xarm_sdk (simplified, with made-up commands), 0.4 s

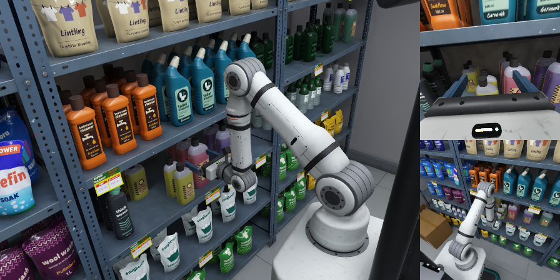R 621 -100 240, 99 -14 -1, -14 -99 0, 103. Base. Camera -80 721 921, 54 -69 -49, -81 -58 -6
arm.set_servo_cartesian([620.5, -100.4, 239.9, -170.9, -89.6, -17.4])
arm.set_gripper_position(796)
base.move(0.0, 0.0, 0.0)

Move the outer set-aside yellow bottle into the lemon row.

arm.set_servo_cartesian([621.4, -87.8, 148.3, -169.3, -89.6, -19.0])
base.move(0.2, 0.0, 0.0)
